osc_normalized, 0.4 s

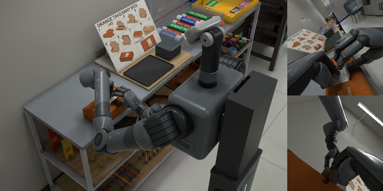R 557 -50 891, 94 2 -35, 35 1 94, 20, tips 17 29 123, 25 65 125, 6 65 124, -14 65 121. L 607 -46 875, 2 -4 -100, -20 98 -4, 0, tips 13 -45 118, 24 -49 124, 6 -52 124, -13 -51 121. Base. Camera -379 866 2002, 49 -59 -65, -78 -62 -2

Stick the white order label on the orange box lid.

[-0.096, -0.001, 0.001, 0.000, 0.000, 0.000, 0.60, 0.000, 0.000, 0.000, 0.000, 0.000, 0.000, 0.000, 0.000, 0.000, 0.000, 0.000, 0.000, 0.000, 0.000, 0.000, 0.000, 0.000, 0.000, 1.00, -0.001, -0.003, 0.000, -0.001, 0.003, 0.003, 0.000, -0.001, 0.000, 0.000, 0.000, 0.000, 0.000, 0.000, 0.000]
